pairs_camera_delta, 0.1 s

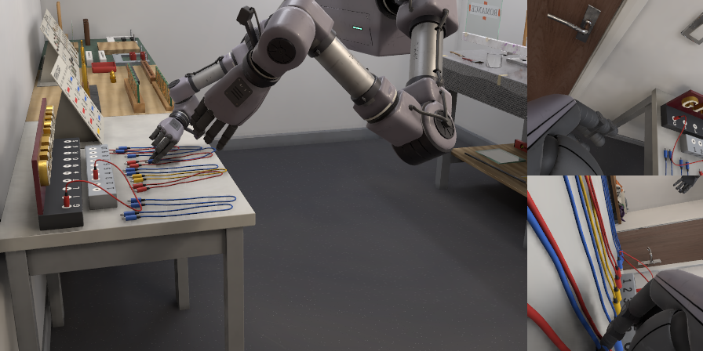R -332 -53 2022, -65 75 -8, 21 8 -97, 2, tips 12 34 125, 21 58 127, 5 44 68, -12 41 60, -27 39 55. L -71 -124 1178, -9 13 99, 76 -64 15, 96, tips 15 12 123, 26 -105 124, 5 -106 125, -16 -106 122, -40 -102 103. Base. Camera 648, 0 -94 -34

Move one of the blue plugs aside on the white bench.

R: grip=+2 thumb thumb_x=+0 thumb_y=-2 thumb_z=+0 index index_x=+0 index_y=+2 index_z=+0 middle middle_x=+0 middle_y=+0 middle_z=+0 ring ring_x=+0 ring_y=+0 ring_z=+0 little little_x=+0 little_y=+0 little_z=+0 | L: position x=+0 y=+0 z=+0 middle middle_x=+0 middle_y=+0 middle_z=+0 | base forward=+0 left=+0 turn_left=+0.0
